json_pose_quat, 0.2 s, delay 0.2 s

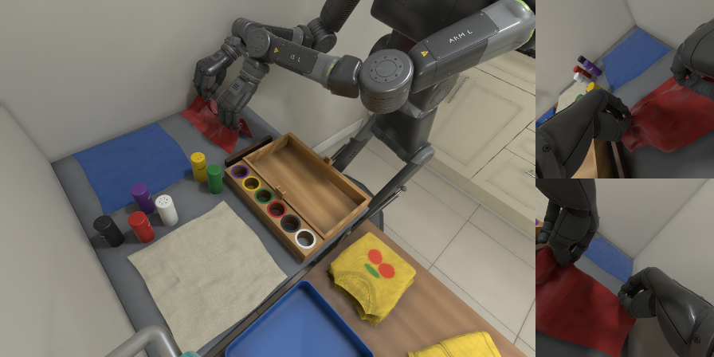R 503 -285 78, 31 8 -95, 94 16 31, 0, tips 18 53 119, 22 60 126, 4 54 124, -13 53 122, -28 54 109. L 485 -150 76, -8 -3 -100, -98 -17 8, 0, tips 18 -49 120, 23 -61 126, 4 -56 124, -12 -54 122, -27 -55 109. Base. Camera 755 425 608, -37 -50 -78, -86 50 8
{"right": {"position": [0.503, -0.285, 0.078], "rotation": [0.093, 0.634, 0.757, 0.130], "gripper": 0.000, "thumb": [0.018, 0.053, 0.119], "index": [0.022, 0.060, 0.126], "middle": [0.004, 0.054, 0.124], "ring": [-0.013, 0.053, 0.122], "little": [-0.028, 0.054, 0.109]}, "left": {"position": [0.485, -0.150, 0.076], "rotation": [0.038, 0.766, -0.642, -0.019], "gripper": 0.000, "thumb": [0.018, -0.049, 0.120], "index": [0.023, -0.061, 0.126], "middle": [0.004, -0.056, 0.124], "ring": [-0.012, -0.054, 0.122], "little": [-0.027, -0.055, 0.109]}, "base": [0.000, 0.000, 0.000]}

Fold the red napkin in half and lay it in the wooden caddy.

{"right": {"position": [0.502, -0.285, 0.083], "rotation": [0.080, 0.633, 0.760, 0.123], "thumb": [0.019, 0.070, 0.109], "index": [0.020, 0.041, 0.118], "middle": [0.004, 0.048, 0.121]}, "left": {"position": [0.486, -0.150, 0.083], "rotation": [0.051, 0.765, -0.641, -0.020], "thumb": [0.019, -0.068, 0.109], "index": [0.020, -0.041, 0.118], "middle": [0.004, -0.051, 0.121]}}
